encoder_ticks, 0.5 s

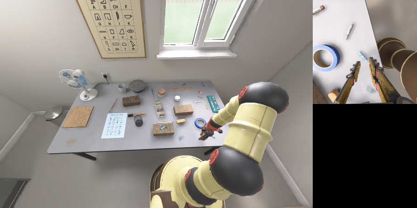R joints 36 11 47 107 2 15 -113, 358 -237 74, 0 1 -100, -97 26 1, 30. Torso joints 249. Base. Head -3 53. Camera 50 184 993, 60 -3 -80, -5 -100 0
2460,2178,2583,3261,2066,2222,767,30,249,0,0,2048,2015,2648

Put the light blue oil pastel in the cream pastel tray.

2467,2191,2574,3247,2060,2229,1219,30,249,0,0,2048,2015,2648
